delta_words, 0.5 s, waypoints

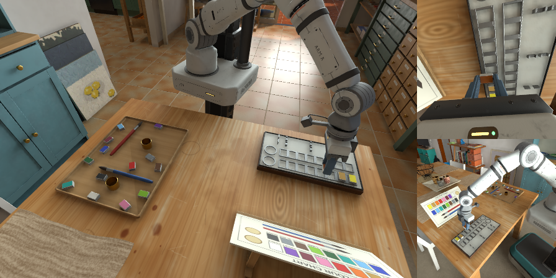R 365 503 402, 8 99 -11, 35 8 93, 29. Camera 574, 1 70 72, 100 -1 0

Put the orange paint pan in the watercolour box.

R right 30 down 14 ccw 3 close 2
